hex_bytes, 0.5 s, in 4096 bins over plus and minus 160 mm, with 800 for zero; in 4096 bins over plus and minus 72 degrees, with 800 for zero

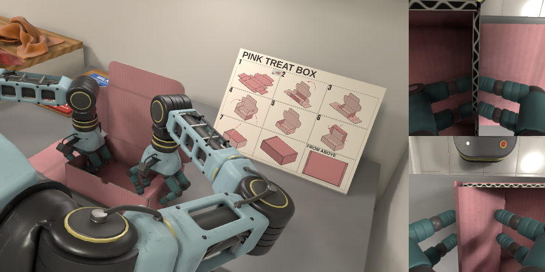R -47 594 650, -10 99 -10, -90 -4 43, 42, tips 19 -30 114, 19 28 116, -19 34 117, -19 -32 116. L -232 629 767, 0 100 0, -90 0 44, 0, tips 18 5 108, 19 -8 108, -19 -8 108, -19 7 108. Base. Camera 633, 6 54 84, 99 -11 0

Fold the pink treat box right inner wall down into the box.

8417CA88F82481C818A0A800800800800800800800800800800800800800800800800800800FFF800800800800800800800800800800800800800800800
